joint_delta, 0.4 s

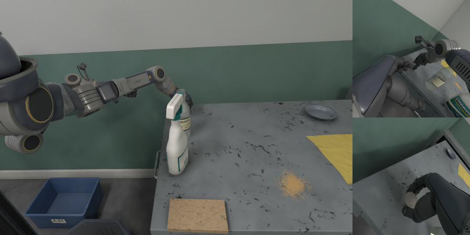R joints -46 64 66 43 -79 -55 40, 663 -18 34, 0 0 -100, 91 -42 0, 30, tips 16 21 124, 24 67 125, 6 66 125, -10 43 55, -22 42 51. L joints 31 -2 -9 109 66 -72 12, 458 124 146, 14 -93 -34, -99 -15 0, 92, tips 15 7 124, 21 -100 125, 4 -100 125, -13 -101 122, -28 -101 104. Torso joints 575. Camera 90 -635 560, 54 63 -56, 73 -68 -5

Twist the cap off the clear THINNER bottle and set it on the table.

R515482491467498521531484t502527492i498485496m500487495r500500500l500500500 L499503500497501500500500t500501500i500501500m500500500r500500500l500500500
